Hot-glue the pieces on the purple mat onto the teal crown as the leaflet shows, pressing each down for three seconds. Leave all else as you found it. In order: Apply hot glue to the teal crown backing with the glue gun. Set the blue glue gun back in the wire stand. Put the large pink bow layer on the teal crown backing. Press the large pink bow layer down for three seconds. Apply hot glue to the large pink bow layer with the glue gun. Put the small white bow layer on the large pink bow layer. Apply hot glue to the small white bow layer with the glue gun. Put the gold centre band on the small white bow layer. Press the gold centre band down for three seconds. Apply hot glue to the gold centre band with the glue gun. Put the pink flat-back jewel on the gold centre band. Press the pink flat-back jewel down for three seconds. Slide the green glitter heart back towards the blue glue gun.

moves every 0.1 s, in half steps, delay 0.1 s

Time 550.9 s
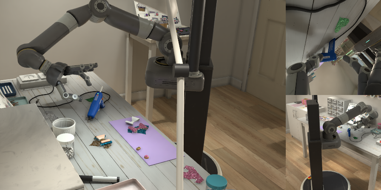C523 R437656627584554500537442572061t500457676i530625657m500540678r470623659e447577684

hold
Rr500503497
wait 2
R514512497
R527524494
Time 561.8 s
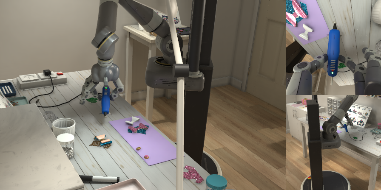C523 R466653602497595530401500489028t500472675i530596676m500524678r470595676e471548673

R545494461500468500500
R545494461502468500500e512508462
R543496462502468502500e512508462
R540496467500470502500e515504468
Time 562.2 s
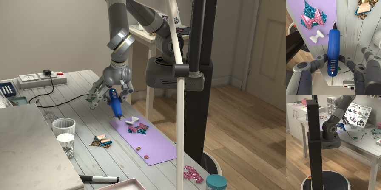C523 R476651594489595529407500464028t500473675i530595676m500524678r470595676e474549665

R531496475500476500500
R521496483500484500500
R510498492500492500500
hold
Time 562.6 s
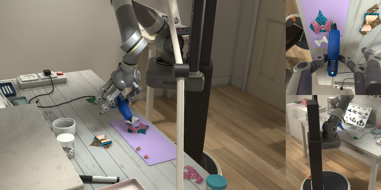C523 R483651588483595528415500447028t500473675i530595677m500524678r470595676e477550659

hold
hold
R500498500
hold
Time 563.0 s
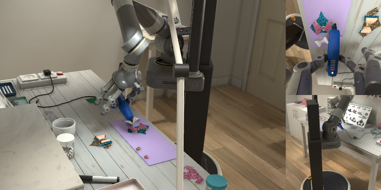C523 R483651587483595527416500446028t500473675i530595677m500524678r470595676e477550659

hold
R509496504512500508500
R521494510524500515500
R531494509529500520500
R532492513533500521500
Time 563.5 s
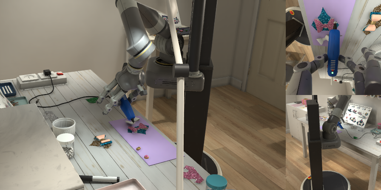C523 R486650589476589538415500447028t500473675i530595677m500524678r470595676e481550653

R530494514533500521500
R529500512531498522500
R523510509524498515500
R514520507515500511500
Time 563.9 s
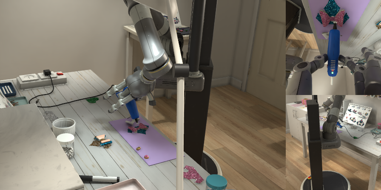C523 R492649592464574557416500446028t500473675i530595677m500524678r470595676e493553639

R505524505508500506500
R502524502
R502514500
hold
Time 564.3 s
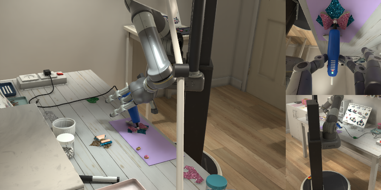C523 R493654593461569561416500446028t500473675i530595677m500524678r470595676e496557633

hold
R498476502e498490509
R495454503500502498500
R476456512493514495500
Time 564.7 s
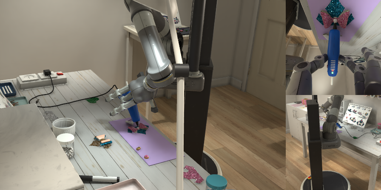C523 R493651593461569561416500447028t500473675i530595677m500524678r470595676e495556633

R454472523486526491500
R432492534479536490500
R423508540475542491500
R423514542472544492500e428490590
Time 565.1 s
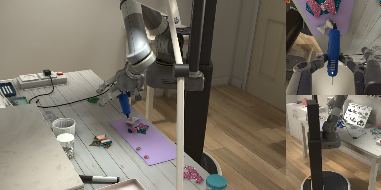C523 R482647598479579558406500466028t500473675i530595677m500524678r470595676e488551645

R423514542470544492500
R421514542470542494500
R423514542471542498500
R433516538474540502500
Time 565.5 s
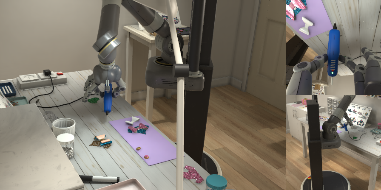C523 R465651607500591542400500499028t500473675i530595677m500524678r470595676e474548665

R444518533478532503500e477498571
R462528521486522501500
R478538513492512500500
R491534504496504501500
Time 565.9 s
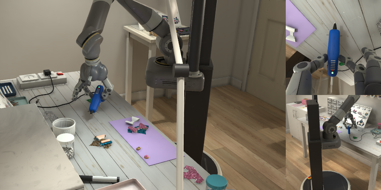C523 R454657613507596528402501521028t500473675i530595677m500524678r470595676e469548680

R498524502
R500518500
R500516500
R500510500
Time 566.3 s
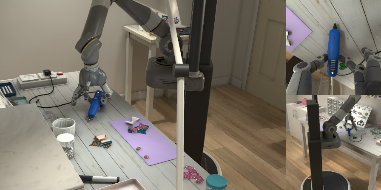C523 R454663613506596527402500522028t500473675i530595677m500524678r470595676e466550681

Rt500517494m500474490
Rt500506498m500491497
Rt500499500m500501500
Rt500498500m500502500
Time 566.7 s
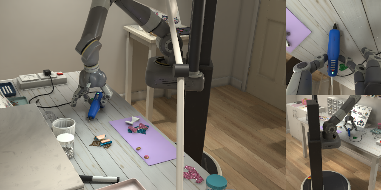C523 R454664613506596527402500522030t500472676i530595677m500525678r470595676e466551680

Rt500497500m500502500
Rt500496500m500503500
Rt500495500i500515492m500505500r500514493
Rt500497500i500519489m500504500r500520489
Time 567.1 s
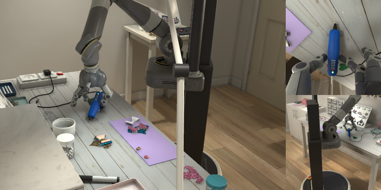C523 R454664613506596527402500522036t500468676i530595676m500528678r470595676e466551680

Ri500519489r500517490
Ri500516489r500516489
R500498500t500496500i500512491m500504500r500512491
R499482496t500491500i500508493m500509500r500510493
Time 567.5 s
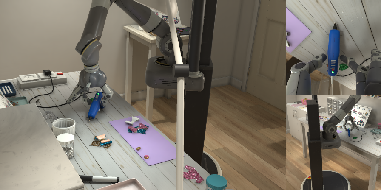C523 R454664613506596527402500522042t500466676i530618663m500532678r470617663e466551680

R498464490r500505496
R496448484i500503497r500502498
R498440482i500505496r500501499e516484498
R499448486e512488499
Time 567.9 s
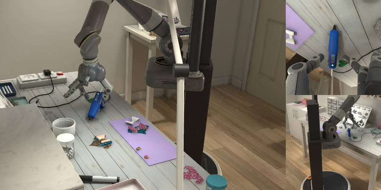C523 R453655611506596527402500522058t500458676i530621660m500540678r470622659e469548680

R498464492i500503497r500504496e510492498
R499484496r500503497
R500496498
Rr500503497
